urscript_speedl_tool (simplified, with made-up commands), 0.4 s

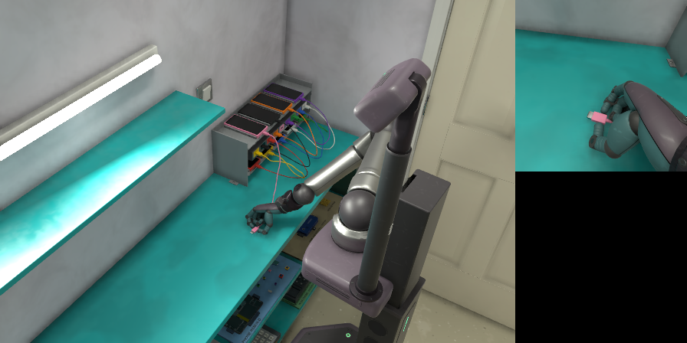R 6 1369 1297, -35 84 -41, -77 -1 63, 9, tips 18 30 106, 18 64 107, 7 44 74, -10 40 66, -21 39 60. Base. Camera 2165, 1 64 77, 100 -1 0

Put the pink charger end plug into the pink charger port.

speedl(in_tool([0.000, 0.000, 0.000, 0.00, 0.00, 0.00]), a=5)
rq_move(246)
set_thumb([0.000, 0.003, 0.002])
set_index([0.000, -0.008, 0.002])
set_middle([0.000, 0.000, 0.000])
set_ring([0.000, 0.000, 0.000])
set_little([0.000, 0.000, 0.000])
set_base([0.000, 0.000, 0.000])
